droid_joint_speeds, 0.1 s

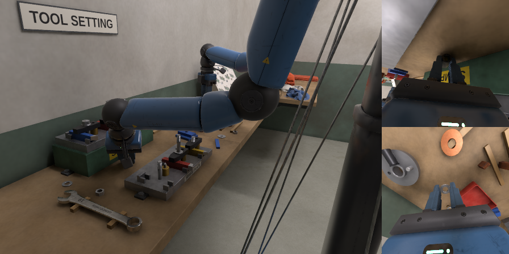R joints 26 23 76 0 -99 -86, 524 -431 100, 0 0 -100, -87 50 0, 24. L joints 9 5 79 33 -71 -73, 529 170 19, 32 -48 -82, 83 56 0, 20. Torso joints 826. Base. Camera 46 718 375, 41 -85 -33, -90 -44 3

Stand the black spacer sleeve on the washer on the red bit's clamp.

[0.00, 0.00, 0.01, 0.00, 0.00, 0.00, 0.81, 0.00, -0.04, 0.26, -0.04, -0.18, 0.13, 0.88, 0.000, 0.000, 0.000, 0.00]
